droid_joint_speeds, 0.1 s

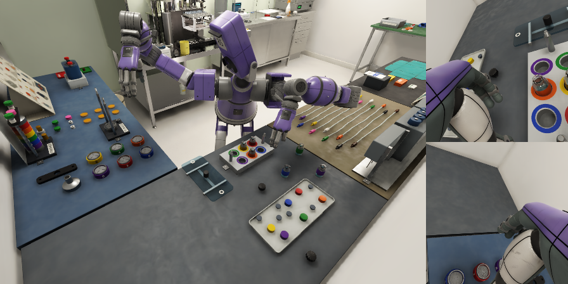R joints 54 118 23 91 -64 90 -169, 402 -418 307, 0 0 -100, 100 0 0, 96, tips 15 -12 123, 21 106 124, 4 106 125, -13 107 122. L joints 146 61 -79 135 86 -81 55, 438 133 103, 0 -1 -100, -93 37 0, 50, tips 15 -14 124, 23 -79 125, 6 -79 125, -10 -40 66. Torso joints 253. Base. Camera 1146 -97 672, -77 -3 -64, -5 100 1

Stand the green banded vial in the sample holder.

[0.00, 0.00, 0.00, 0.00, 0.00, 0.00, 0.00, 0.00, 0.000, 0.000, 0.000, 0.000, 0.000, 0.000, 0.000, 0.000, 0.000, 0.000, 0.000, 0.000, -0.18, 0.88, 0.22, -0.14, 0.58, 0.19, -1.48, 0.48, 0.000, 0.000, 0.000, 0.000, 0.000, 0.000, 0.000, 0.000, 0.000, 0.000, 0.000, 0.000, 0.000, 0.000, 0.000, 0.00]
